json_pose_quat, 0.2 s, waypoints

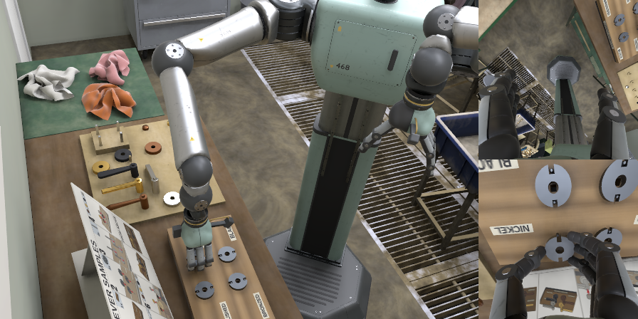R 565 -298 73, 0 0 -100, 80 60 0, 44, tips 0 -29 144, 23 23 146, 0 33 147, -23 23 145. L 394 117 428, 0 0 -100, 0 -100 0, 126, tips 0 76 145, 23 -74 147, 0 -74 147, -23 -74 147. Base. Camera 1307 -10 1160, -71 -18 -68, -31 95 6
{"right": {"position": [0.565, -0.298, 0.073], "rotation": [0.001, 0.447, 0.895, 0.001], "gripper": 0.044, "thumb": [0.000, -0.029, 0.144], "index": [0.023, 0.023, 0.146], "middle": [0.000, 0.033, 0.147], "ring": [-0.023, 0.023, 0.145]}, "left": {"position": [0.394, 0.117, 0.428], "rotation": [0.001, -1.000, 0.000, 0.001], "gripper": 0.126, "thumb": [0.000, 0.076, 0.145], "index": [0.023, -0.074, 0.147], "middle": [0.000, -0.074, 0.147], "ring": [-0.023, -0.074, 0.147]}, "base": [0.000, 0.000, 0.000]}

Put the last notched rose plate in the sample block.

{"right": {"position": [0.565, -0.298, 0.071], "rotation": [0.002, 0.447, 0.895, 0.002], "gripper": 0.029, "thumb": [0.000, -0.018, 0.142], "index": [0.023, 0.020, 0.145], "middle": [0.000, 0.019, 0.145], "ring": [-0.023, 0.021, 0.145]}}
